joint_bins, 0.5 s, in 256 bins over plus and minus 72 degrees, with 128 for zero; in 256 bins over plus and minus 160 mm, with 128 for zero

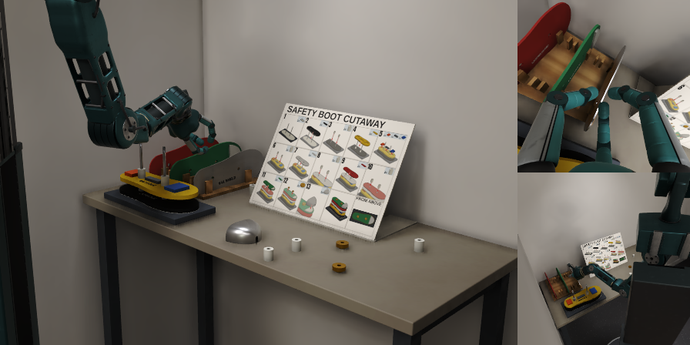R joints -61 14 86 38 -50 77, 332 514 213, 51 55 -66, 71 -71 -4, 18, tips 0 -19 151, 14 8 151, -15 9 151. Torso joints 776. Base. Camera 358 -1400 662, 6 96 -27, 100 -7 0

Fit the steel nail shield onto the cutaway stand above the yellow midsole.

133 133 108 137 142 109 38 128 127 129 130 129 129 127 129 128 128 128 128 128
